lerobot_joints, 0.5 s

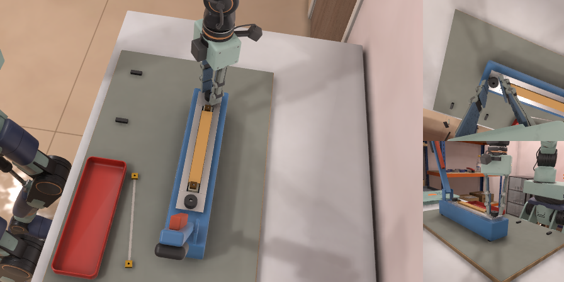R joints -30 45 -24 80 20 59 145, 593 151 128, -1 1 -100, 60 -80 -1, 31. Torso joints 355. Base. Camera 635 -595 988, -2 58 -82, 99 14 7
{"j1.pos": -29.5, "j2.pos": 45.3, "j3.pos": -23.6, "j4.pos": 79.6, "j5.pos": 19.9, "j6.pos": 59.4, "j7.pos": 145.2, "grip.pos": 22, "t1.pos": 354.5, "forward.pos": 0.0, "left.pos": 0.0, "turn_left.pos": 0.0}

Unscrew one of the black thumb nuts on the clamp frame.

{"j1.pos": -29.7, "j2.pos": 45.3, "j3.pos": -23.7, "j4.pos": 79.8, "j5.pos": 19.7, "j6.pos": 59.2, "j7.pos": 145.5, "grip.pos": 11, "t1.pos": 354.5, "forward.pos": -0.2, "left.pos": 0.0, "turn_left.pos": 0.0}
